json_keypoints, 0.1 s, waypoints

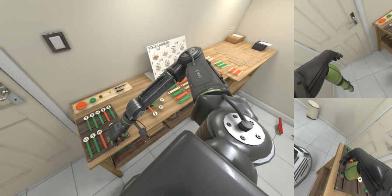R 331 -84 44, 1 6 -100, 22 97 6, 18, tips 15 30 124, 24 64 126, 6 63 125, -10 40 66, -22 39 60. L 324 494 344, 0 0 -100, -100 0 0, 96, tips 15 12 123, 21 -106 124, 4 -106 125, -13 -107 122, -28 -104 102. Base. Head -41 48. Camera 81 -50 606, 50 -44 -74, -66 -75 0
{"right": {"points": [329.7, -90.8, 164.1, 326.3, -102.4, 43.2, 334.8, -65.2, 45.4], "thumb": [15.2, 30.3, 124.2], "index": [24.0, 63.7, 125.6], "middle": [6.4, 63.5, 124.9], "ring": [-10.0, 40.1, 66.5], "little": [-21.5, 39.1, 59.9]}, "left": {"points": [324.5, 494.0, 463.8, 266.2, 493.8, 343.9, 382.2, 493.7, 343.7], "thumb": [15.0, 12.0, 123.1], "index": [21.1, -105.6, 124.2], "middle": [4.0, -106.2, 125.3], "ring": [-12.6, -106.9, 121.5], "little": [-28.2, -104.4, 102.2]}, "base": [0.0, 0.0, 0.000], "head": [-0.717, 0.837]}

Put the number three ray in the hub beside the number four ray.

{"right": {"points": [325.6, -89.4, 165.7, 322.1, -101.3, 44.7, 330.7, -63.3, 47.0], "thumb": [15.3, 30.6, 124.5], "index": [24.4, 64.2, 125.6], "middle": [6.4, 63.6, 125.0], "ring": [-9.9, 39.3, 66.1], "little": [-21.3, 39.1, 60.0]}, "left": {"points": [318.9, 495.7, 464.6, 260.8, 495.6, 344.7, 376.8, 495.5, 344.5]}, "base": [15.9, -9.9, 0.022], "head": [-0.710, 0.837]}
